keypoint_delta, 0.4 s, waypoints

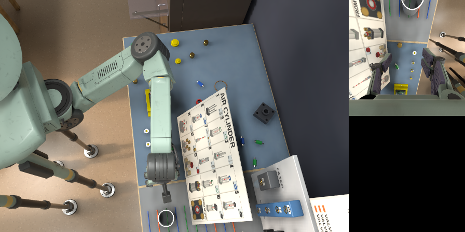R -18 960 113, -1 100 1, -98 0 -20, 72. Base. Camera 1938, 2 95 33, 100 -2 0

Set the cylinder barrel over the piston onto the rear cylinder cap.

R510535375501499501501501498 B500500500
